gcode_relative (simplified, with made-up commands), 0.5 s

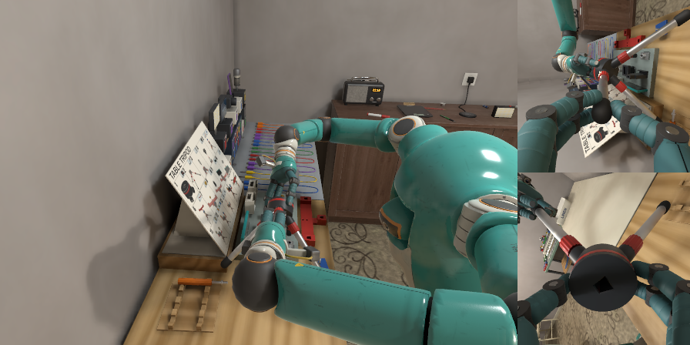R 447 8 255, 3 89 -45, 51 -40 -76, 56, tips 0 -39 145, 12 35 146, -12 34 146. L 459 198 325, -6 -94 -35, 6 34 -94, 9, tips 0 14 144, 12 -10 145, -12 -14 146. Base. Camera 453 751 747, 6 -88 -47, -100 -8 1

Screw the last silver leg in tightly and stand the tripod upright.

T1 G91 G1 X0.0 Y0.0 Z0.0 A0.0 B0.0 C0.0 S41.2
T2 G91 G1 X1.8 Y-1.3 Z0.8 A7.7 B-50.4 C-23.7 S0.0
T2 M100 (thumb) 0.0 -3.3 -2.2
T2 M100 (index) 0.0 2.3 -1.1
T2 M100 (middle) 0.0 2.0 -2.0
